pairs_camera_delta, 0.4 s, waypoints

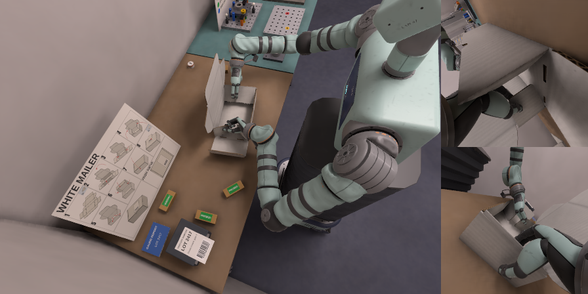R 76 -249 1063, 6 61 79, -26 77 -58, 41, tips 13 11 105, 18 64 105, 4 65 105. L 17 -78 980, -89 22 39, 0 87 -49, 0, tips 13 -38 103, 13 -47 105, 5 -38 53. Base. Camera 896, -12 -44 -89

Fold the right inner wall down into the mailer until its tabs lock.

R: position x=+0 y=-3 z=+5 rotation rx=+0.1 ry=+0.2 rz=+0.0 grip=-7 thumb thumb_x=+0 thumb_y=+2 thumb_z=+0 index index_x=+0 index_y=-8 index_z=-1 middle middle_x=+0 middle_y=-6 middle_z=+0 | L: position x=+1 y=+2 z=+5 rotation rx=-0.4 ry=-1.0 rz=-0.1 thumb thumb_x=+5 thumb_y=-35 thumb_z=-25 index index_x=+9 index_y=+38 index_z=-28 middle middle_x=+0 middle_y=+0 middle_z=+0 | base forward=+1 left=+0 turn_left=+0.0
